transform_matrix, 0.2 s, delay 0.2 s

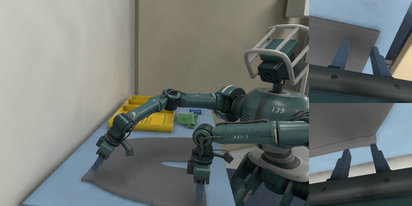R 707 -325 59, 36 -35 -86, 71 70 1, 40. L 509 36 55, 1 1 -100, 72 70 1, 41. Base. Camera 1057 510 555, -58 -77 -26, -80 59 2
right matrix: -0.599 0.715 0.361 0.707 0.622 0.699 -0.353 -0.325 -0.505 0.013 -0.863 0.059; gripper: 0.040
left matrix: -0.697 0.717 0.012 0.509 0.718 0.697 0.006 0.036 -0.004 0.012 -1.000 0.055; gripper: 0.041
base: 0.000 0.000 0.000

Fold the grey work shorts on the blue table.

right matrix: -0.594 0.715 0.368 0.710 0.621 0.699 -0.355 -0.318 -0.511 0.018 -0.859 0.033
left matrix: -0.697 0.717 0.012 0.510 0.717 0.697 0.005 0.045 -0.005 0.012 -1.000 0.029
